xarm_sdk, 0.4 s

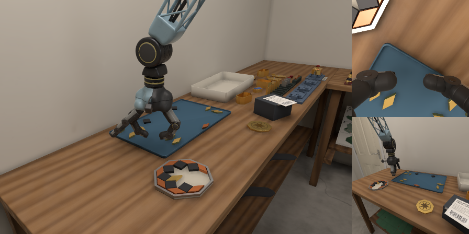R 801 60 60, 6 1 -100, 98 16 6, 35, tips 0 -31 158, 30 125 157, 0 28 160, -30 124 157. Camera 515 715 445, 28 -87 -41, -96 -30 -2
arm.set_servo_cartesian([800.6, 59.6, 60.1, 176.3, 0.1, 99.3])
arm.set_gripper_position(195)
arm.move_thumb(0.0, -30.5, 158.1)
arm.move_index(30.3, 124.6, 157.0)
arm.move_middle(0.0, 27.7, 160.4)
arm.move_ring(-30.3, 124.3, 157.4)

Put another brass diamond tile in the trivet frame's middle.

arm.set_servo_cartesian([880.3, -36.6, 57.1, 175.6, 0.1, 121.3])
arm.move_thumb(0.0, -30.3, 158.3)
arm.move_index(30.3, 123.7, 157.0)
arm.move_middle(0.0, 27.9, 160.3)
arm.move_ring(-30.3, 124.8, 156.8)
